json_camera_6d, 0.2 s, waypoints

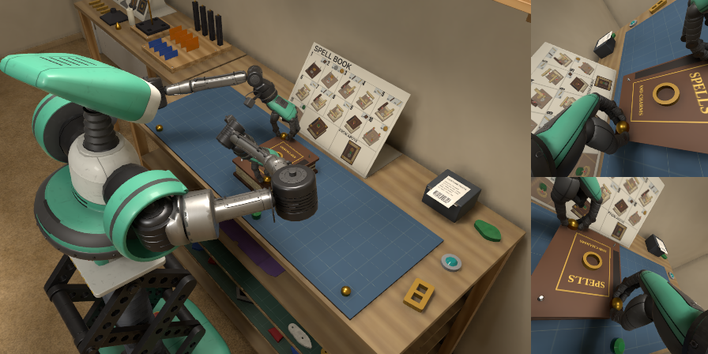R 3 3 1421, -1 74 67, 97 -17 20, 18, tips 16 31 124, 24 64 125, 6 65 125, -10 42 56, -22 41 51. L 60 -141 1571, -1 70 72, -94 -24 23, 19, tips 16 -30 124, 23 -64 125, 7 -64 125, -10 -42 56, -22 -42 51. Base. Camera 1081, 0 -72 -70
{"right": {"position": [0.003, 0.003, 1.421], "rotation": [-0.258, -0.653, 0.712, 0.966, -0.168, 0.195], "gripper": 0.018, "thumb": [0.016, 0.031, 0.124], "index": [0.024, 0.064, 0.125], "middle": [0.006, 0.065, 0.125], "ring": [-0.010, 0.042, 0.056], "little": [-0.022, 0.041, 0.051]}, "left": {"position": [0.060, -0.141, 1.571], "rotation": [-0.330, 0.676, -0.659, -0.944, -0.240, 0.226], "gripper": 0.019, "thumb": [0.016, -0.030, 0.124], "index": [0.023, -0.064, 0.125], "middle": [0.007, -0.064, 0.125], "ring": [-0.010, -0.042, 0.056], "little": [-0.022, -0.042, 0.051]}, "base": [0.000, 0.000, 0.000]}

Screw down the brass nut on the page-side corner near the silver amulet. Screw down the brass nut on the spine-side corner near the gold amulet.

{"right": {"position": [0.003, 0.004, 1.421], "rotation": [0.140, -0.664, 0.735, 0.990, 0.109, -0.090], "gripper": 0.003, "thumb": [0.017, 0.038, 0.122], "index": [0.023, 0.061, 0.124], "middle": [0.006, 0.061, 0.123], "ring": [-0.010, 0.043, 0.056], "little": [-0.022, 0.042, 0.051]}, "left": {"position": [0.060, -0.142, 1.571], "rotation": [-0.679, 0.525, -0.513, -0.734, -0.480, 0.480], "gripper": 0.004, "thumb": [0.015, -0.037, 0.122], "index": [0.023, -0.061, 0.124], "middle": [0.007, -0.061, 0.124], "ring": [-0.010, -0.043, 0.056], "little": [-0.021, -0.042, 0.051]}, "base": [0.000, 0.000, 0.000]}
